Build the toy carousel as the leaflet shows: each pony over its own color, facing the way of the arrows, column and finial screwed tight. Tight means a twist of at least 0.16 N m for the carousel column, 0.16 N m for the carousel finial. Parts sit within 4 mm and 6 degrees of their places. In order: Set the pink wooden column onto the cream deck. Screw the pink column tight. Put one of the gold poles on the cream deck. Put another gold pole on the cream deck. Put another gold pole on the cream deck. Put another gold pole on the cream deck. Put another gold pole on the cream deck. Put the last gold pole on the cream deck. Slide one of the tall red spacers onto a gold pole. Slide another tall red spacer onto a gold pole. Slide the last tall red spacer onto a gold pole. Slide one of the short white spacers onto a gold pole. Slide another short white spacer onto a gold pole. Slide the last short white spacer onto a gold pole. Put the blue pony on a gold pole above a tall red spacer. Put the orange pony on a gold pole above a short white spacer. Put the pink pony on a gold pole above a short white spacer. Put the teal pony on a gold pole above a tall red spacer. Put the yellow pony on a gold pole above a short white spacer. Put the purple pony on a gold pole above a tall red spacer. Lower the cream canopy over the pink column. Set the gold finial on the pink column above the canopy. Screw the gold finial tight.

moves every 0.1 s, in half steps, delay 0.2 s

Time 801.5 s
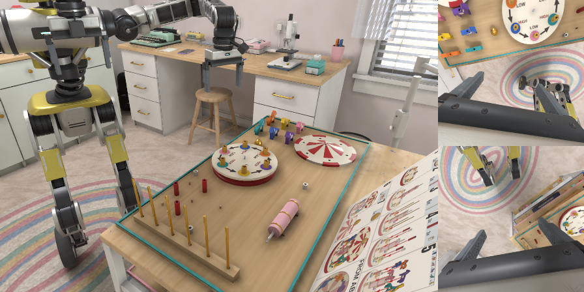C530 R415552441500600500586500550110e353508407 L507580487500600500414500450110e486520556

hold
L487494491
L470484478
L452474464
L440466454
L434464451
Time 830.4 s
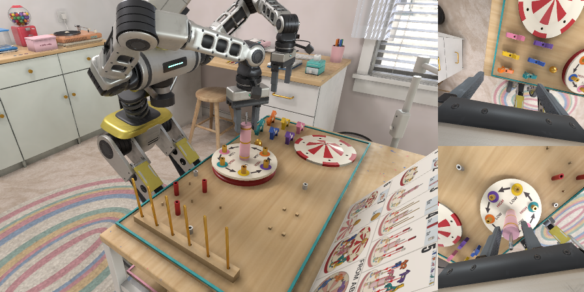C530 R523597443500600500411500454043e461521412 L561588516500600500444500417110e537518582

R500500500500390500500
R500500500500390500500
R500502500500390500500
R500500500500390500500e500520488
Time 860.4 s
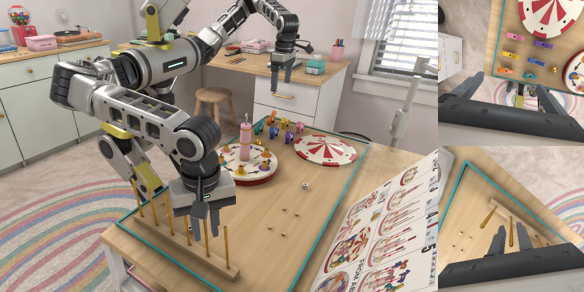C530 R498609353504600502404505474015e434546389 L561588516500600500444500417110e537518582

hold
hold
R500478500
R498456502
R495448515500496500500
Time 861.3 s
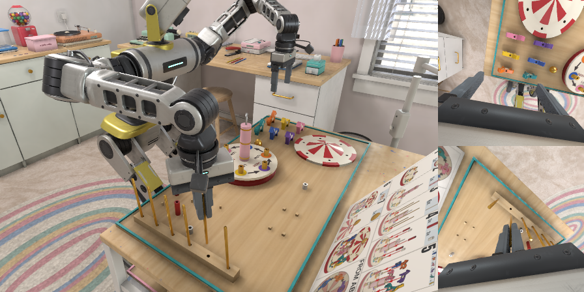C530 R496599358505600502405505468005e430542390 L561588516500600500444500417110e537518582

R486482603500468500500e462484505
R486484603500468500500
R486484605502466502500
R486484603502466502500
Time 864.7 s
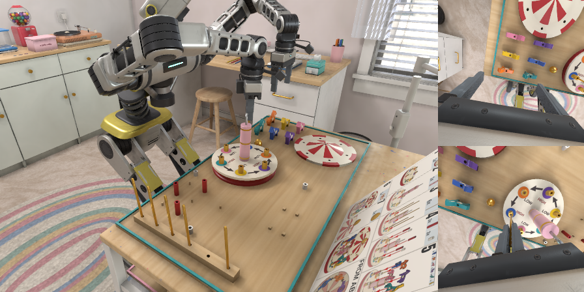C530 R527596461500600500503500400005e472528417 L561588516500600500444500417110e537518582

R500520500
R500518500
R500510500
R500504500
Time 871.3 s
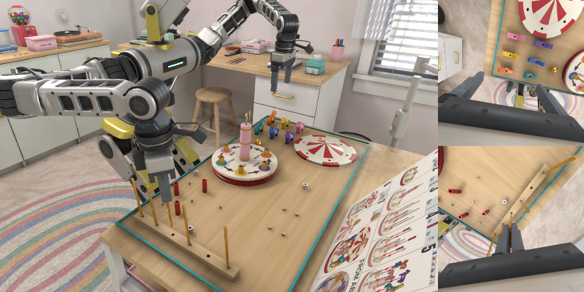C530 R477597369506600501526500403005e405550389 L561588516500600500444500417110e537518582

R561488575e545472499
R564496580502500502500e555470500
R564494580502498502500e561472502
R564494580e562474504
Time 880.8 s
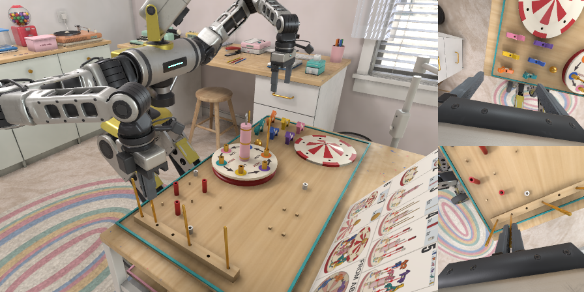C530 R466601375505600502571498429005e394557392 L561588516500600500444500417110e537518582

R542480575498470502500
R548494589498466502500
R550500591500464500500
R550502591500464500500e554470492
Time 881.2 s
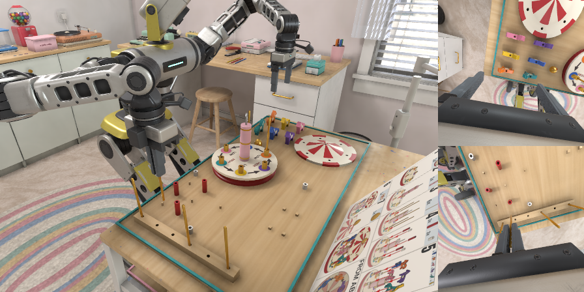C530 R472593386504600501580497440005e399552391 L561588516500600500444500417110e537518582

R550502591500464502500e564464494
R551500593500464502500e572466496
R551500593500464500500e579468501
R551500591500464500500
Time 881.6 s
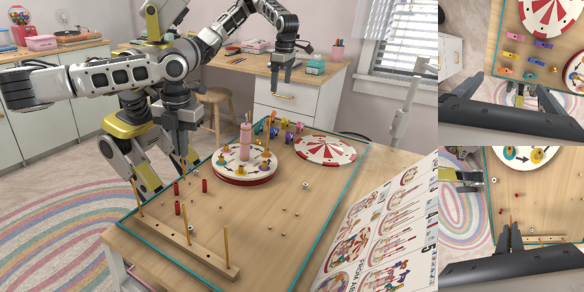C530 R482593406502600501593498464005e411546389 L561588516500600500444500417110e537518582

R551500591500464500500
R551500591500464500500
R550500591500464502500
R550500591500464502500e595476535
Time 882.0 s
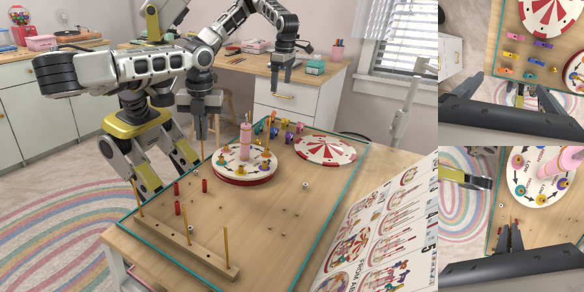C530 R493593426501600500600499491005e430539390 L561588516500600500444500417110e537518582

R548500589500466500500e590478542
R545500582500468500500e581486542
R533500559500476500500
R520500534500486500500
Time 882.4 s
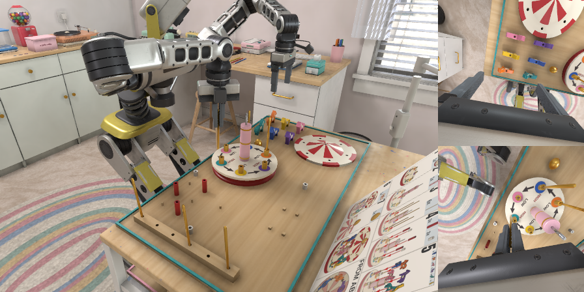C530 R504593446500600500598500518005e451535398 L561588516500600500444500417110e537518582

R509500516500494500500
R504500509500496500500
hold
hold
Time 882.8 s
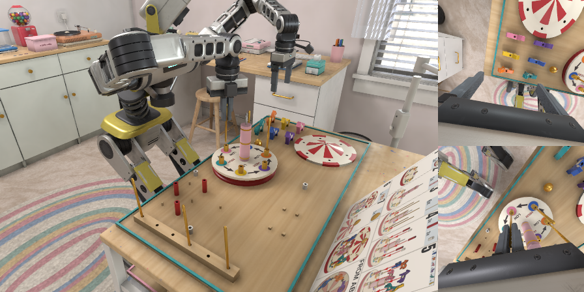C530 R509593455499600499595501530005e460534403 L561588516500600500444500417110e537518582

hold
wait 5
R500506500500500498500
R500512498
R498518498
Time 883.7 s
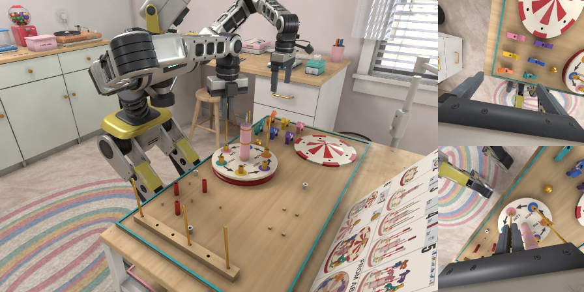C530 R509593456499600499595501531005e461534403 L561588516500600500444500417110e537518582

R500522500
R500522500
R500520500
R500520500
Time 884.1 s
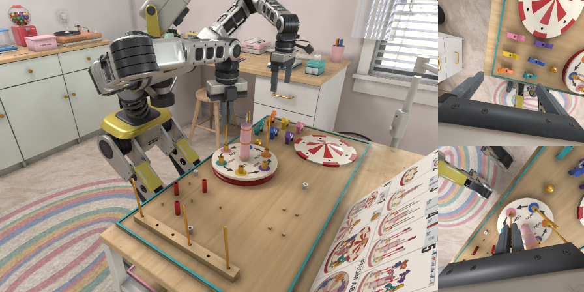C530 R509597456500600500595500531005e461536403 L561588516500600500444500417110e537518582

R500520500500500500500
hold
hold
R500500500
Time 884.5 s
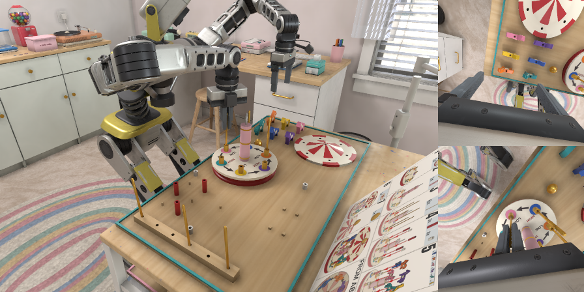C530 R509602456500600500595500531005e462538402 L561588516500600500444500417110e537518582

hold
R500500500500500500515
hold
hold
hold
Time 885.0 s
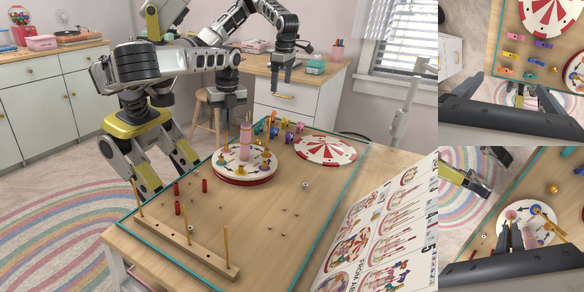C530 R509602456500600500595500531019e461538402 L561588516500600500444500417110e537518582

R500496500
R500470500
R500440500
R498416500e484460509
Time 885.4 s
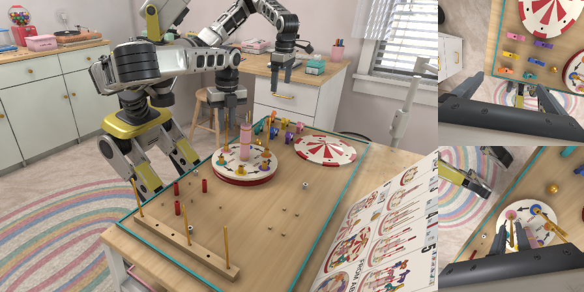C530 R509602456500600500595500531020e461538402 L561588516500600500444500417110e537518582

R499404494500502500500e480454510
R494404476500508500500
R489418453500516500504
R484452428502524500500
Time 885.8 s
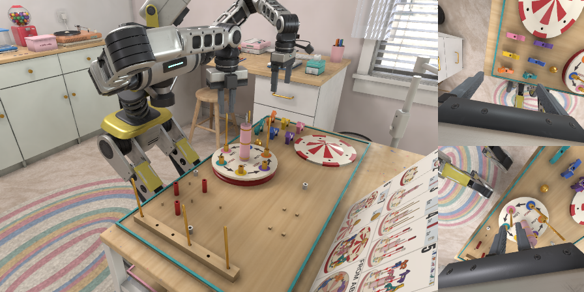C530 R509585455501600500595499530020e458530404 L561588516500600500444500417110e537518582

R479484410502530500500
R476508402500532500500
R474518401500532500500e435522469
R474522401500532500500e438524474
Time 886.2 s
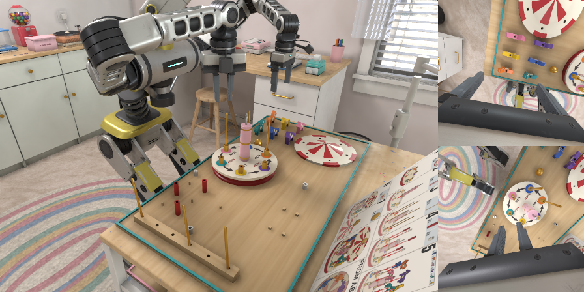C530 R506573441501600501599499514024e447529399 L561588516500600500444500417110e537518582

R476520402500532500500e443528477
R477522400500534500500e449526482
R477522400500534500500
R476522402500532500500
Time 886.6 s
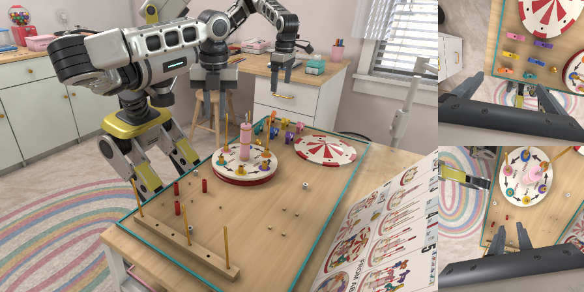C530 R500577419501600501599499490024e433535392 L561588516500600500444500417110e537518582

R478522402500532500500
R476520402500532500500
R476520402500532498500
R476522402500532498500
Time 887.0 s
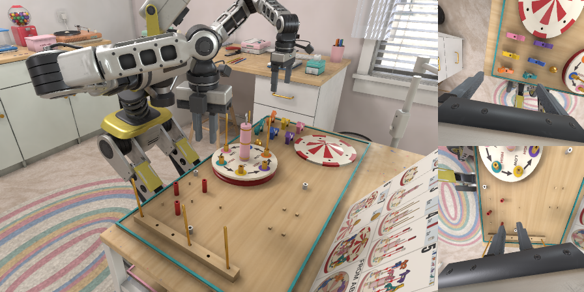C530 R496582397502600502594499465024e424541389 L561588516500600500444500417110e537518582

R476522402500532500500e486508499
R478520406500532500500
R480516415500528500500
R486514436500520500500
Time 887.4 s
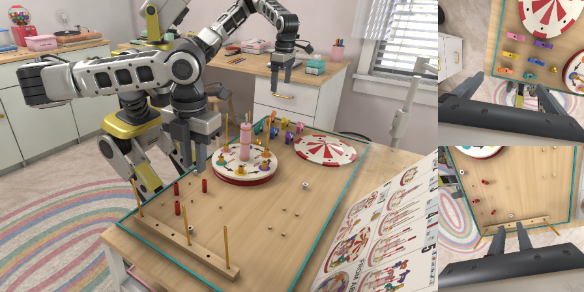C530 R490587375503600502582499443024e419544388 L561588516500600500444500417110e537518582

R494508460498512500500
R498502481498506500500
R498502491498504500500
hold
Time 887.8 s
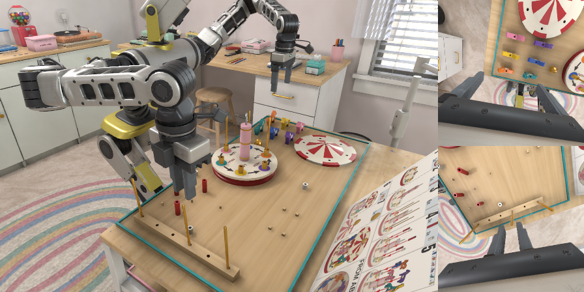C530 R487590361503600502572499431024e420546388 L561588516500600500444500417110e537518582

R500500500500500500500
hold
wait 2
R499526504500500498500
R499554506501500496500
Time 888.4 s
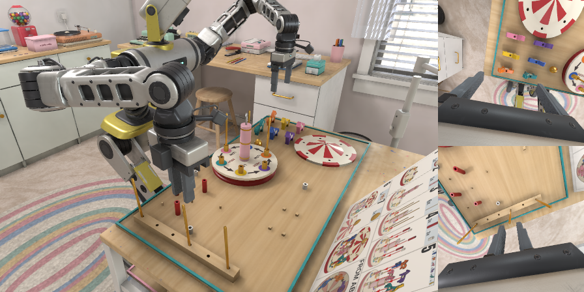C530 R487590360504600502571499429024e420546388 L561588516500600500444500417110e537518582

R499570504
R502570502
R502560500
R502542500
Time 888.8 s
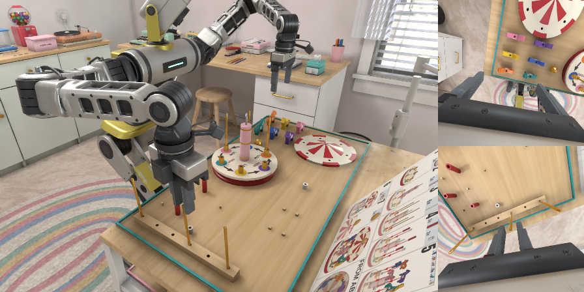C530 R487600361505600502571498429024e418550387 L561588516500600500444500417110e537518582

R502520500
R500506500
hold
R500500500498500500476
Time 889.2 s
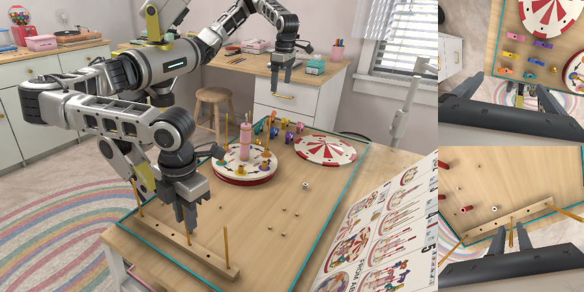C530 R487609361505600502571498429024e418553387 L561588516500600500444500417110e537518582

hold
R500498500500500500500
hold
hold
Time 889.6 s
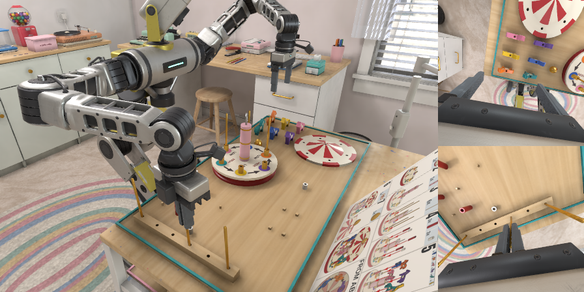C530 R487609361505600501571497429005e417553387 L561588516500600500444500417110e537518582

hold
R498478500
R498458502
R506452513500506500500e504478503
R519458528500512500500
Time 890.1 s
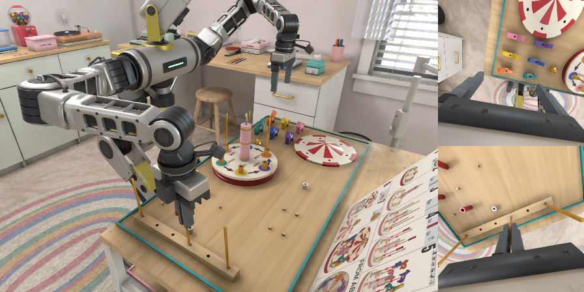C530 R487608361506600502571497430005e417552387 L561588516500600500444500417110e537518582

R539470552500522502500
R553486573502530502500
R562492581502532502500
R561494583502534502500
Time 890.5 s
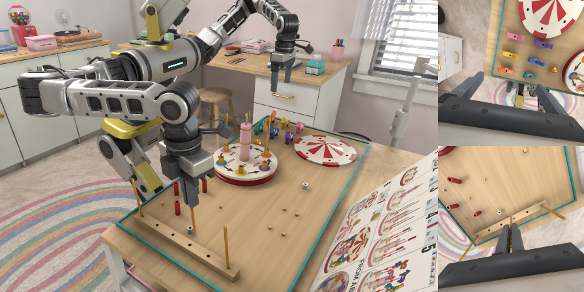C530 R491599367505600501564497423005e420548388 L561588516500600500444500417110e537518582

R561494585502534502500e555478509
R561494583500534500500e559472513
R561492583500536500500e562478516
R561492583502536502500e566484519
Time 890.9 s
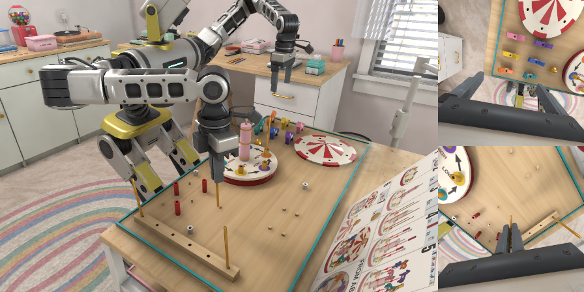C530 R504597385503600501543499410005e431545389 L561588516500600500444500417110e537518582

R561494583502534502500e571484524
R561492583500534500500e570482530
R561492583500534500500e570482536
R561492583502534500500
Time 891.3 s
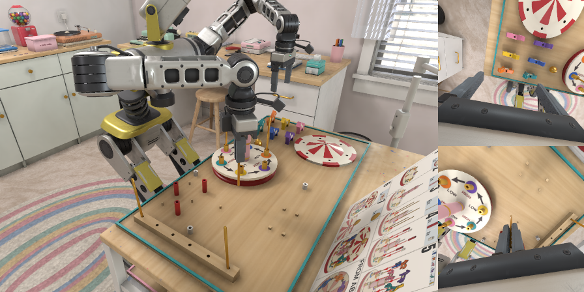C530 R518596404502600500518500402005e445540393 L561588516500600500444500417110e537518582

R558492580502534502500
R553494573500530502500
R539496552500522500500
R523498531500514500500
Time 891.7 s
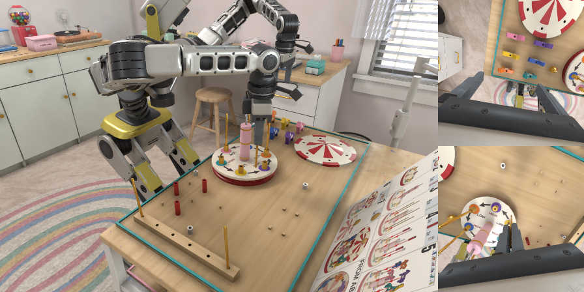C530 R531594422500600500492500400005e461537402 L561588516500600500444500417110e537518582

R511498514
R507498507500502500500
hold
hold
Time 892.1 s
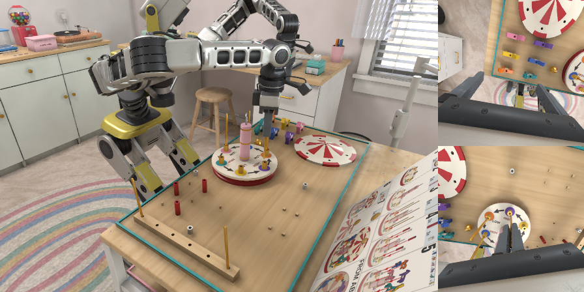C530 R537593430500600500480500402005e468536408 L561588516500600500444500417110e537518582

R500500500
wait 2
R500508500500502498500
R502514500
R500520500
R500522502
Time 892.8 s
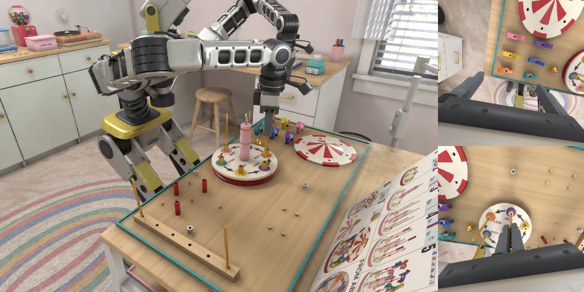C530 R537594431500600500479500402005e468536408 L561588516500600500444500417110e537518582

R500522500
R500520500
R500520500
R500518500
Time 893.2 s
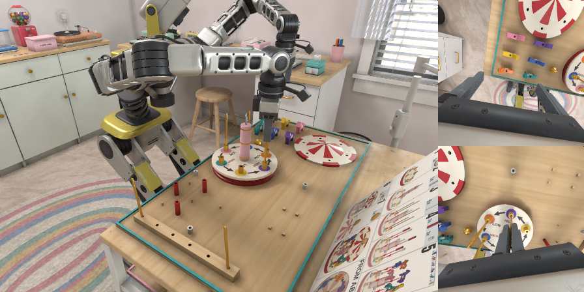C530 R537598431501600500479500402005e469538408 L561588516500600500444500417110e537518582

R500512500
hold
hold
R500502502500500500515
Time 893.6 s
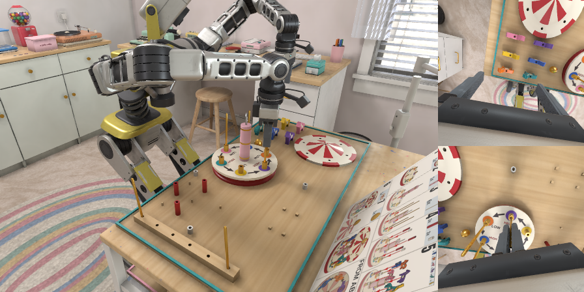C530 R537602431501600500479500402005e469540407 L561588516500600500444500417110e537518582

hold
R500500500
hold
R500482500
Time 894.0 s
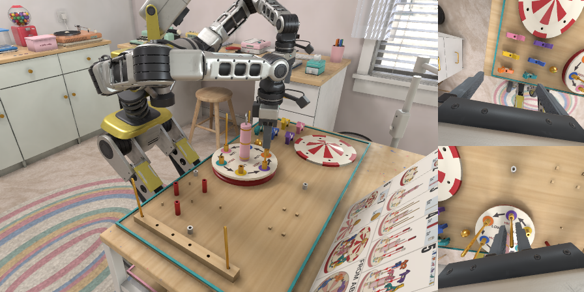C530 R537602431501600500479500402020e469540407 L561588516500600500444500417110e537518582

R500454500
R500428500
R498410500
R489404494500504500500e486454511
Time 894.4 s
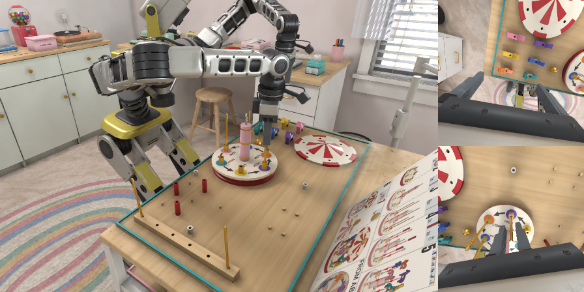C530 R537597431501600500479500402020e469538407 L561588516500600500444500417110e537518582

R473410482500510500500e469454502
R451432470502520500504
R428466460502528500500
R418494451502532498500
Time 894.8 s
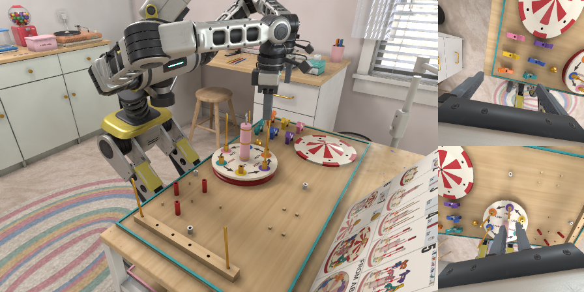C530 R534578429501600500475500403020e465529409 L561588516500600500444500417110e537518582

R414512449502532498500
R414522449500532500500
R414524451500532500500
R414522451502532500500
